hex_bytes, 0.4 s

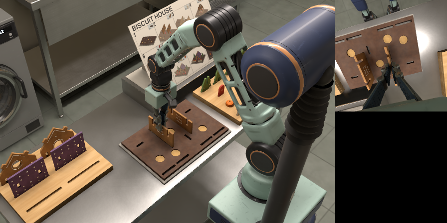R -25 1100 1056, -1 100 -1, -72 -2 -69, 7. Base. Camera 1196, 0 70 71, 100 0 0

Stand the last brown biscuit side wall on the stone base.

80480687A800800800F12800800800
